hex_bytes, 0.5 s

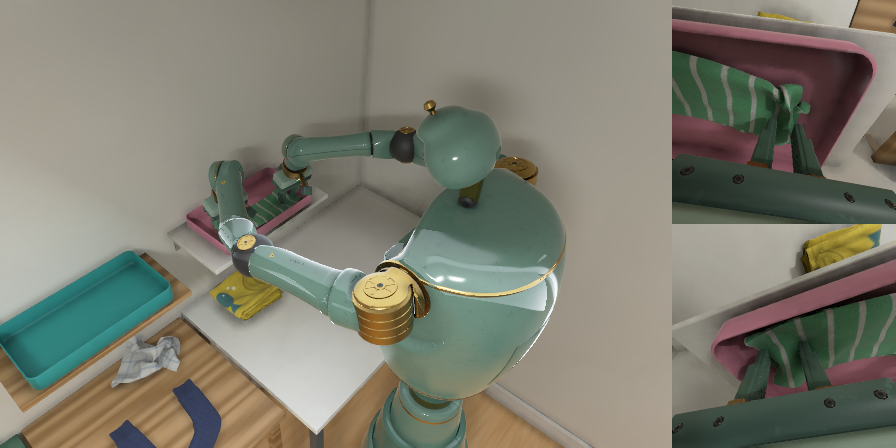R -135 985 1212, -21 95 23, -74 0 -67, 36. L -301 969 1075, -19 95 25, -75 2 -66, 19. Base. Camera 2106, 1 67 74, 100 -1 0

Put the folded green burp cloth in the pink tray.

800800800800800800ABB81F7D08B18227FE802D2C800800800
